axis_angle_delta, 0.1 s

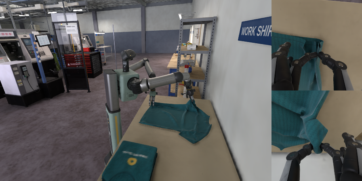R 730 -212 119, 35 1 -94, 31 94 12, 2, tips 0 -13 144, 23 77 146, 0 7 144, -23 77 145. L 385 47 62, 3 3 -100, 66 75 4, 0, tips 0 12 144, 23 -78 145, 0 -4 143, -23 -78 145. Base. Camera -370 -1327 822, 34 87 -36, 93 -38 -3

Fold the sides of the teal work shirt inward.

right position: -2.3 -2.5 1.3; rotation: 0.45 0.30 -0.84 4.7; gripper: 0.0; thumb: 0.0 1.4 -0.6; index: 0.0 0.1 0.0; middle: 0.0 -1.9 -0.9; ring: 0.0 0.1 0.0
left position: -1.0 -0.9 0.6; rotation: -0.59 0.81 0.00 0.7; thumb: 0.0 -2.6 -1.5; index: 0.0 0.1 0.0; middle: 0.0 3.4 -2.5; ring: 0.0 -0.1 0.0
base: 0.0 0.0 0.0
